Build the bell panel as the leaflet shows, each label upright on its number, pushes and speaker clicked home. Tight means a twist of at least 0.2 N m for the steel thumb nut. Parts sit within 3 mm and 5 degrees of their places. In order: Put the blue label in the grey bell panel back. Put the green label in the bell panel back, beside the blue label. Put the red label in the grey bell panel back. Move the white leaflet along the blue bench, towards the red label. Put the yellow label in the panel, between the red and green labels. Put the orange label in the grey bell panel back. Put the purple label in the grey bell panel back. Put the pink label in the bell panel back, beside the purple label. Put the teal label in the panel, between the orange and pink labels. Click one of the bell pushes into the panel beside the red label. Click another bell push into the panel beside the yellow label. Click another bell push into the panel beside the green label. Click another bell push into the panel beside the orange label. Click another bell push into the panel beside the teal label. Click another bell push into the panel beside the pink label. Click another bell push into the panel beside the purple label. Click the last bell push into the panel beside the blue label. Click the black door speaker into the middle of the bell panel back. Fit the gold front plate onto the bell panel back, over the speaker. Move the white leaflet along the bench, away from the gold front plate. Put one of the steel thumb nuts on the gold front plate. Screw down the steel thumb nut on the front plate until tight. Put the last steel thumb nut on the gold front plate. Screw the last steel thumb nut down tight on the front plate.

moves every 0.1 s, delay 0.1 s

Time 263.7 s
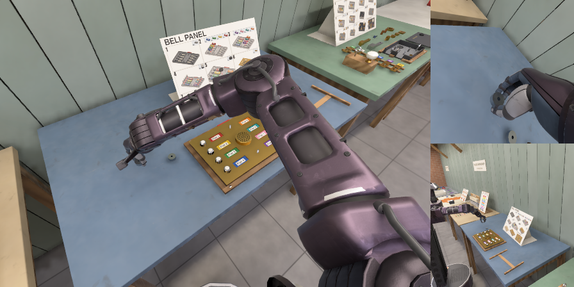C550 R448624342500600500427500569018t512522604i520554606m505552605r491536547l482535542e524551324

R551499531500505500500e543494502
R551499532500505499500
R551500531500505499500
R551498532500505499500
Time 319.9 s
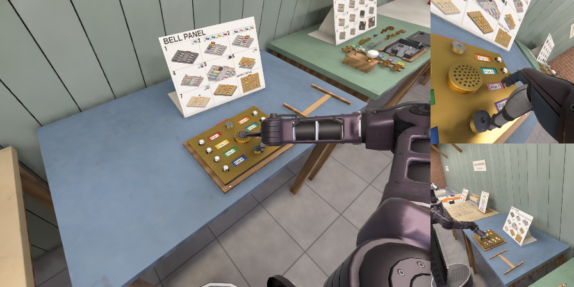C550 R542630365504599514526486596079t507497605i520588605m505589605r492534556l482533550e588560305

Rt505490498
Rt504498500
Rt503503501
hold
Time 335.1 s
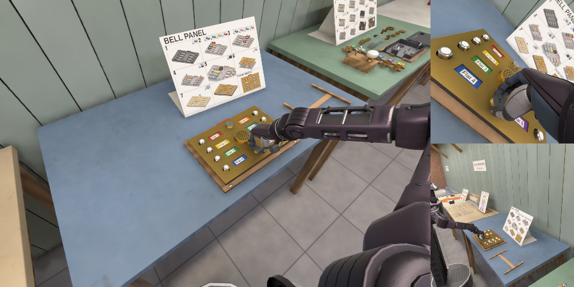C550 R537631356500600500437500578020t513520604i520551606m505553605r492534555l482533550e595554299

R500500499500507500500t501519495i498487495m500491496l500500498
R500499499500513500500r500500498l500500498
R500499499500517499500i497488496r500500498
R500500499500518500500t503521494i496487496m499490496r500500498l501500498
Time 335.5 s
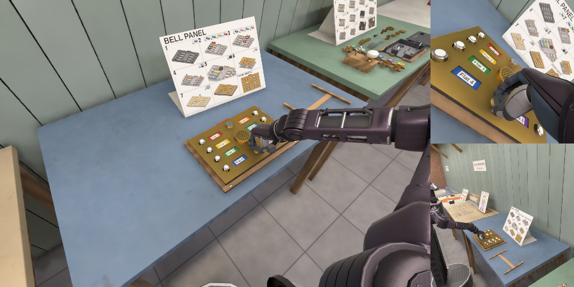C550 R537631356500600500446500584018t512520604i522550606m506552605r492534552l482533547e595555299

R500499499501518500500t504523493i496486495m499488495r500500498
R501499499501518500500t506526491i497485494m499487494r500500498l500500498
R501500500500518499500m499486494r500500498
R501499500500517500500t508525491r500501498l500500498
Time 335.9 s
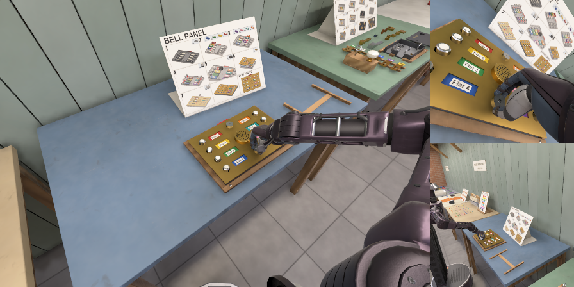C550 R537631356499600500466500594017t509521604i522549606m506553606r492533550l482533545e595557299

R500499499500512500500t509525491i495486494l500501499
hold
hold
Rt511525491i494485493r500501499l500501499
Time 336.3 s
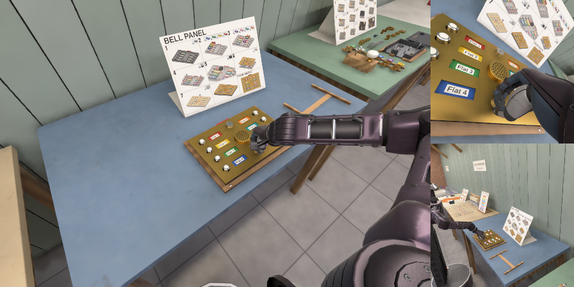C550 R537631356499600500479500598016t508522604i523549606m505552605r492534548l482534544e594558300

hold
R500499500500504500500
R500499500500510500500t512525491r499501499
R500499499500515499500
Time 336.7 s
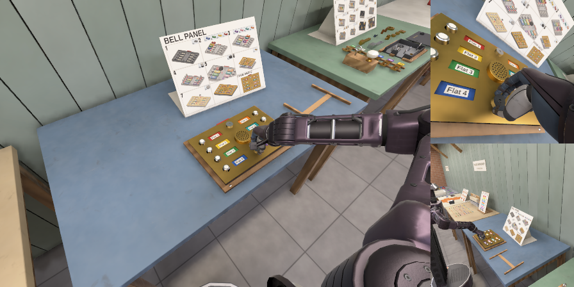C550 R537631356499600500482500598017t510521604i520550606m505552605r492535547l482535543e594558300

R501500499500518499500
R501500499500519500500
R501499499500519500500
R501499499500519500500
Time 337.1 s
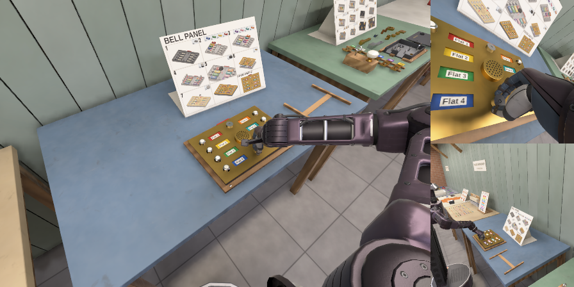C550 R537631356499600500504500600018t511521604i520550606m505552606r491536547l482535543e592559303

R501500499500518500500
R501500499500515500500e491499508
R501499499500509499500
hold
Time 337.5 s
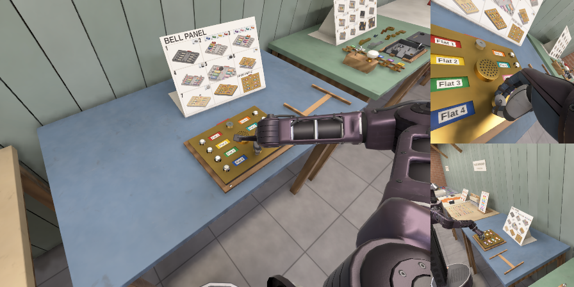C550 R537631357499600500524500597018t510521604i520550606m505553606r491536547l482535543e589560305

Rt513526490
hold
Rt509521494i498487496m499491496
Rt501507499i500495499m500498499
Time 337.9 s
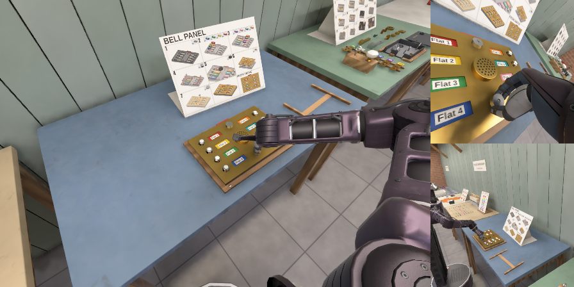C550 R538631357500600500526500597018t513520604i519551606m505550605r491536547l482535543e587559306

Rt497499500i501500500m500503501
R498499499t498497499i500502499m500505500
Rt499495499i499504499m500506500
R499499499t501492500i500513499m500512500r500500503l500499503
Rt502496500i500512499m500509500r500499503
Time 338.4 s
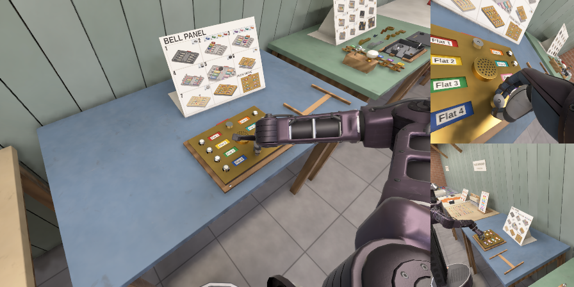C550 R537631356500600500526500597025t510517604i520554606m505555605r491536547l482535543e587559306

Rt502500501i500507500m500505500r500498506l501498505
Ri500501500r500499503l500500503
Rt501502500r500500503
R499499499500491500500i500499500r500500502l500500501
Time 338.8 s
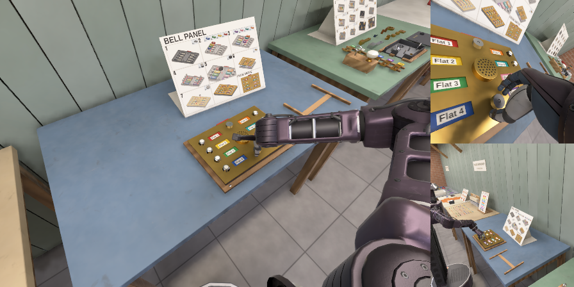C550 R537631356500600500526500597037t512514605i520564605m505563606r491534552l482533547e587559306

R499499499500474500500
R499500499500459500500r500500502l501500501
R500500499500453500500
R499499499500453500500r500500501l500500501
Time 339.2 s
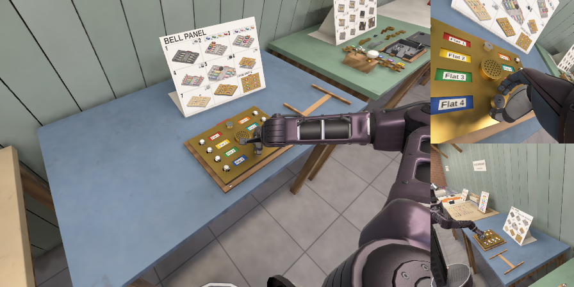C550 R537631356500600500499500600036t512515604i520563605m505563606r491534554l482533549e592559303

R499499499500456501500
R499499499500462501500e504490497
R500499500501477501500
R499499501501490500500
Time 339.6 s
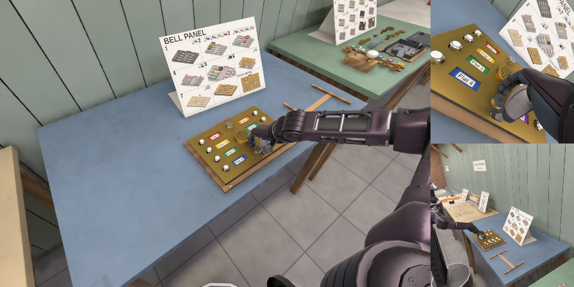C550 R537631356500600499444501583036t513515604i520563605m505563606r491534555l482533549e595556299

hold
R499500499
hold
Rt500505500i500495500m500494500l501499501
hold
